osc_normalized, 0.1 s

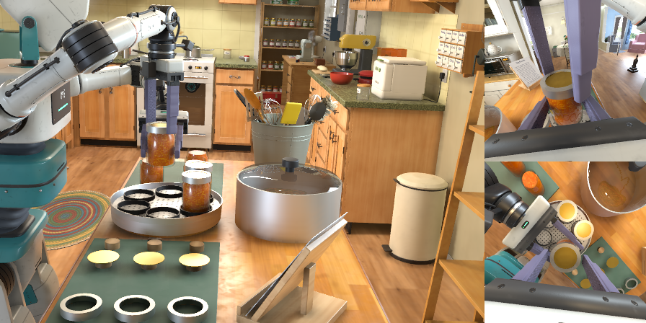R 406 -84 262, 0 0 -100, 58 -82 0, 87. L 406 -105 200, 0 -94 -34, -100 0 0, 71. Camera 496 -1515 561, 8 96 -26, 100 -7 5

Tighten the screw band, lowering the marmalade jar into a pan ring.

[0.000, 0.000, 0.000, 0.000, 0.000, 0.000, 0.27, 0.000, 0.000, 0.000, 0.000, 0.000, 0.000, 0.04]
